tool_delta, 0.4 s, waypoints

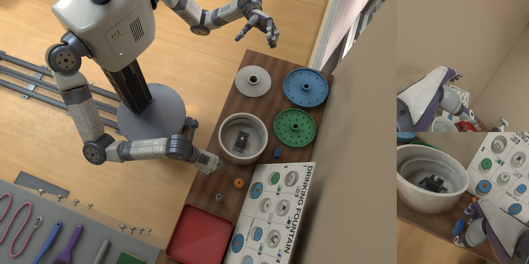R 7 1138 285, 5 99 13, 92 0 -39, 33, tips 15 14 125, 15 80 126, 7 44 74, -10 40 66, -21 39 59. L 154 823 622, -45 -5 -89, -82 42 39, 96, tips 15 12 123, 21 -106 124, 4 -106 125, -13 -107 122, -28 -104 102. Base. Camera 1177, -3 94 34, 100 4 0

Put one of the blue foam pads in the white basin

R500500500500500500472t500512500i500487500m500500500r500500500l500500500 B500500500
